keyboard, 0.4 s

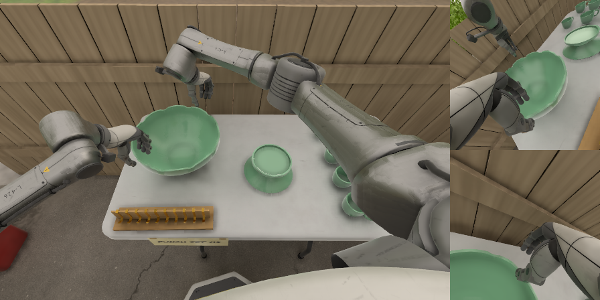R -100 521 662, 1 100 -2, 42 1 91, 40, tips 14 23 134, 25 79 135, 6 80 135, -11 81 131. L -269 525 382, 0 100 -1, -43 -1 -90, 40, tips 14 -23 134, 25 -79 135, 6 -79 135, -11 -81 131. Base. Head -15 52. Camera 726, 0 79 61, 100 0 0

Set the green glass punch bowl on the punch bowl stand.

R> a7 f15 w2 e2 z2 L> d8 f13 s5 e2 z2
